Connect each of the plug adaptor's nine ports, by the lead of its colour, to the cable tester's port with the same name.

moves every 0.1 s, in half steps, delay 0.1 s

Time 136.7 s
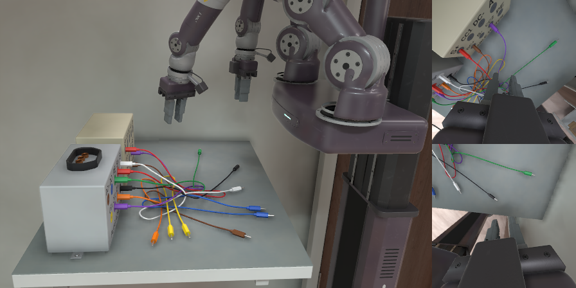C520 R523580564496600498461501592025e543456552 L473588527488598518585501553025e520485484

L522496534498542498500
L514496523500528500500
L510498514500518500500
hold
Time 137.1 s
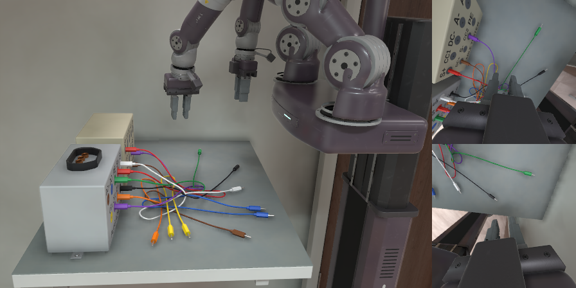C520 R523580564496600498461501592025e543456552 L476588533494598519595500531025e520487487

hold
hold
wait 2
B500498495
B501491482
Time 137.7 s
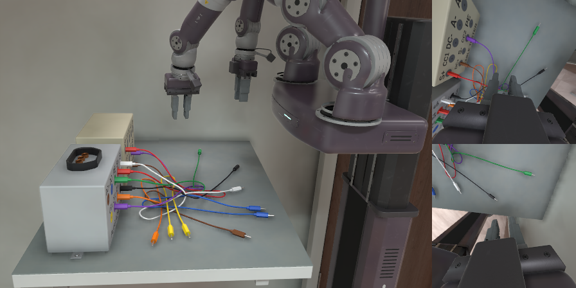C520 R523580564496600498461501592025e543456552 L476588534494598519595500530025e520487488

B501482465
B501475450
B501471441
B501469438
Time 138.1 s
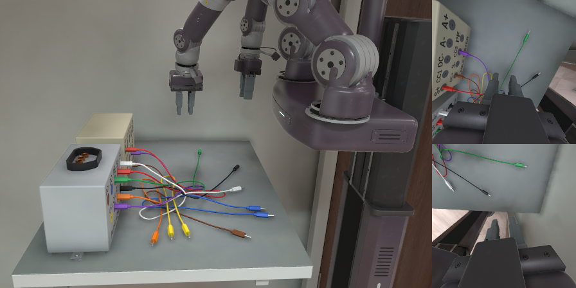C520 R531580578496600498472500596025e550456566 L480588553496598520598500519025e519487505

B501472444
L504496494 B501478456
B500487473
R499496490502500500500
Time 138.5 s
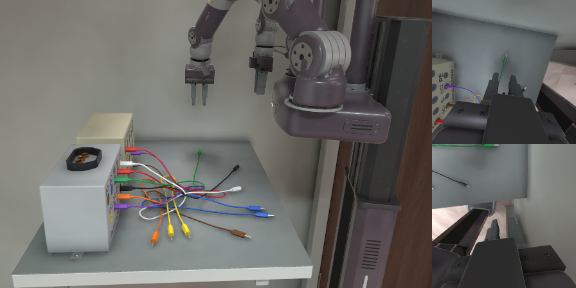C520 R544580597495600498487501599025e560456579 L490588580499598520600500504025e520486523

hold
hold
hold
R502500504
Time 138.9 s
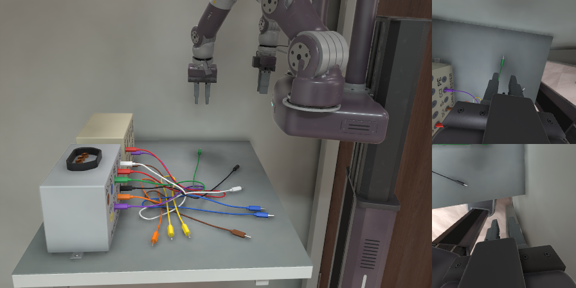C520 R544579596496600499488500599025e560456579 L490588579499598520600500504025e520487523

hold
hold
hold
hold
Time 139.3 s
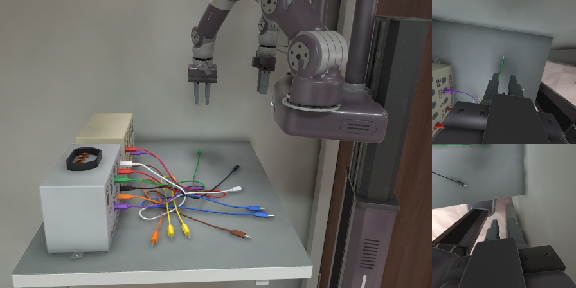C520 R544580597496600499488500599025e560456579 L490588580499598520600500504025e521487523

hold
L502506500
L500518500
L498534498504500500500
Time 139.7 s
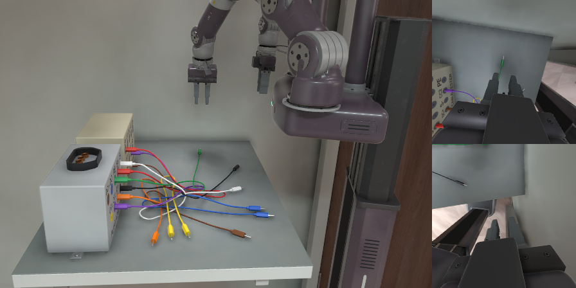C520 R544580597496600499488500599025e560456579 L490589580499598520600500504025e520488524

L496550498508500501517
L494568501514500501500
L494584503516500500500
L494592503516500502500
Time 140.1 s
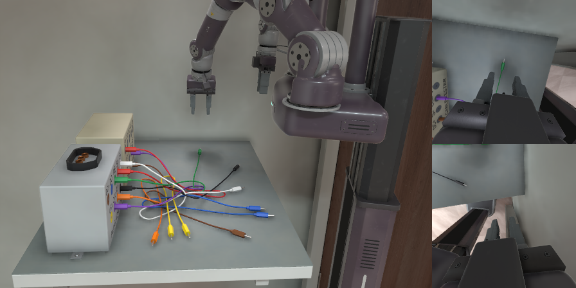C520 R544580597496600499488500599025e560456579 L489602580500596527600499504042e516497526

L494590503516500502500
L494578501512500501500
L496562500506500501500
L498542500
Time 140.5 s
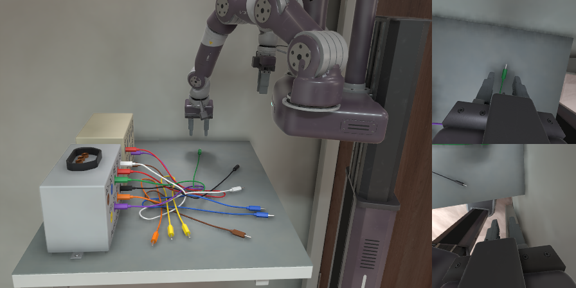C520 R544580597496600499488500599025e560456579 L488620581499594535600499503042e513511528

L500526498
L502512498
hold
L502498498
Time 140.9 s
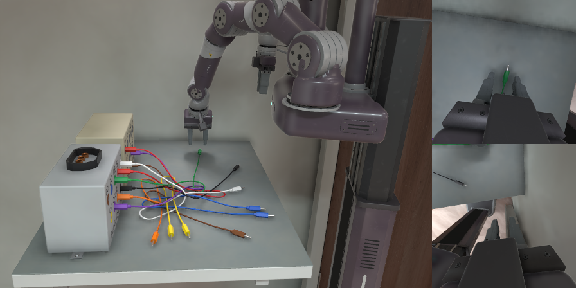C520 R544580597496600499488500599025e560456579 L488626581499594535600500503042e513514528

hold
hold
L504498498502502500483
L506500495
L509506493500504500500
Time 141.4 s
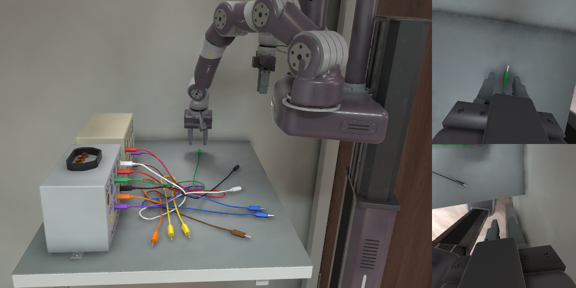C520 R544580597496600499488500599025e560456579 L488626581499593536600500503027e513515528

L509512493500506500500
L510520495
L506524495
L504524496
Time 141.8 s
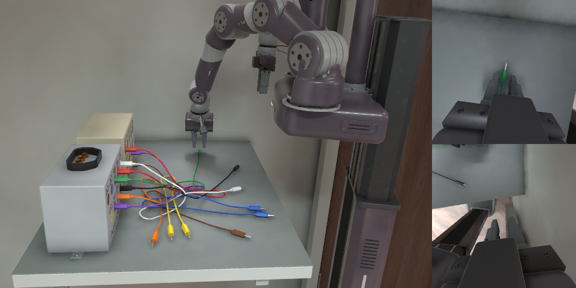C520 R544580597496600499488500599025e560456579 L490629580500593536600500500025e513518528

L502520498
L500514498
L500508498
L502504498
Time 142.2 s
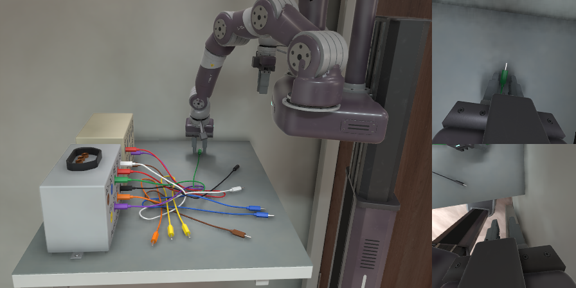C520 R544580597496600499488500599025e560456579 L490634580500593536600500500025e513522528

hold
hold
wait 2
L502500498
L502502498502500502475
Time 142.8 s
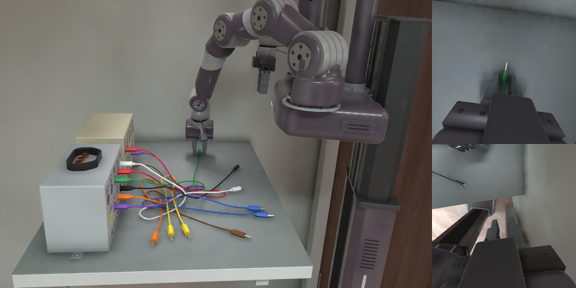C520 R544580597496600499488500599025e560456579 L490634580500593536600500500025e513522528

hold
hold
hold
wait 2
L502488498
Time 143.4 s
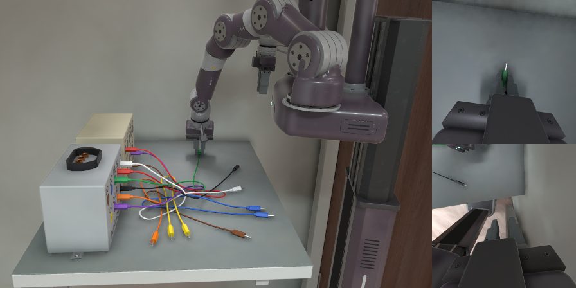C520 R544580597496600499488500599025e560456579 L490635580500593537600500500012e513523528

L502474496
L499458494498500500500
L495444492496498498500
L489430487494490499500
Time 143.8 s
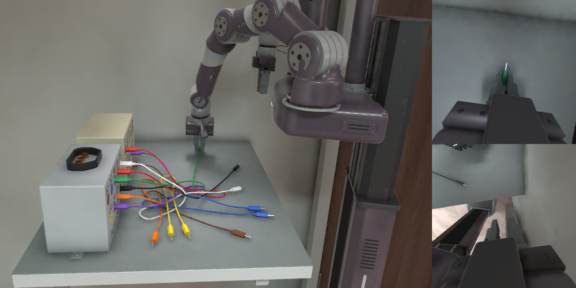C520 R544580597496600499488500599025e560456579 L489628580499593536600501500012e513515527

L482422482492480499500
L475428474490460499500
L469442471488444497500
L467456471490434497500
